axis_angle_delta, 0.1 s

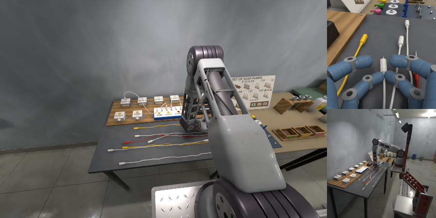R 683 -217 28, 21 -84 -50, -97 -24 1, 22, tips 18 -19 131, 18 19 130, -18 12 146, -18 -3 142. Base. Head -6 45. Camera 231 182 692, 71 -7 -70, -10 -100 0

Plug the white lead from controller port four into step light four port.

position: 0.0 0.0 0.0; gripper: 2.2; thumb: 0.0 0.0 0.0; index: 0.0 0.1 0.0; middle: 0.0 -1.8 -0.9; ring: 0.0 1.1 -0.6
base: 0.0 0.0 0.0
head: -0.1 0.0
